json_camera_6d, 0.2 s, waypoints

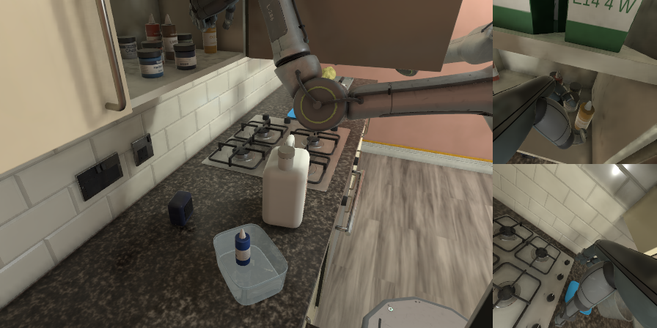R 323 -453 1342, 1 86 50, -91 -20 36, 114, tips 18 -13 147, 25 124 148, 5 125 149, -15 125 145, -33 123 122. L -93 -381 834, -4 28 96, 100 0 4, 34, tips 18 -20 148, 18 -92 149, 8 -52 89, -12 -48 79, -25 -46 71. Camera 624, -1 -86 -50
{"right": {"position": [0.323, -0.453, 1.342], "rotation": [-0.414, 0.461, -0.785, -0.910, -0.198, 0.364], "gripper": 0.114, "thumb": [0.018, -0.013, 0.147], "index": [0.025, 0.124, 0.148], "middle": [0.005, 0.125, 0.149], "ring": [-0.015, 0.125, 0.145], "little": [-0.033, 0.123, 0.122]}, "left": {"position": [-0.093, -0.381, 0.834], "rotation": [-0.008, -0.961, 0.276, 0.999, 0.004, 0.044], "gripper": 0.034, "thumb": [0.018, -0.020, 0.148], "index": [0.018, -0.092, 0.149], "middle": [0.008, -0.052, 0.089], "ring": [-0.012, -0.048, 0.079], "little": [-0.025, -0.046, 0.071]}}

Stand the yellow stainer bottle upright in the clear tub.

{"right": {"position": [0.324, -0.453, 1.341], "rotation": [-0.413, 0.462, -0.785, -0.911, -0.199, 0.362], "gripper": 0.114, "thumb": [0.018, -0.013, 0.147], "index": [0.025, 0.124, 0.148], "middle": [0.005, 0.125, 0.149], "ring": [-0.015, 0.125, 0.145], "little": [-0.033, 0.123, 0.122]}, "left": {"position": [-0.105, -0.394, 0.856], "rotation": [-0.012, -0.962, 0.272, 0.999, 0.003, 0.053], "gripper": 0.027, "thumb": [0.018, -0.025, 0.148], "index": [0.018, -0.087, 0.149], "middle": [0.008, -0.052, 0.088], "ring": [-0.012, -0.048, 0.079], "little": [-0.025, -0.046, 0.071]}}
